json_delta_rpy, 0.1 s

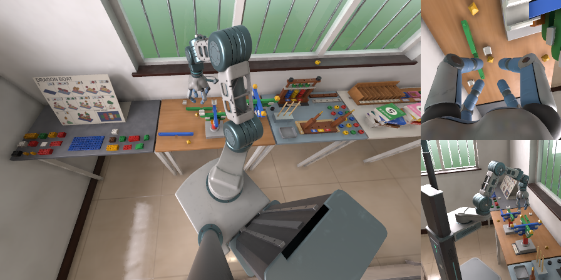R 539 -196 911, -1 0 -100, 5 100 0, 47, tips 0 -33 157, 33 0 157, 0 33 157, -34 0 158. Base. Head -36 61. Camera -7 124 1530, 39 -29 -88, -59 -80 0

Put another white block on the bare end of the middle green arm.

{"arm": {"position": {"x": 4.1, "y": 1.5, "z": -22.4}, "rotation": {"roll": -0.1, "pitch": 0.1, "yaw": 2.7}}}
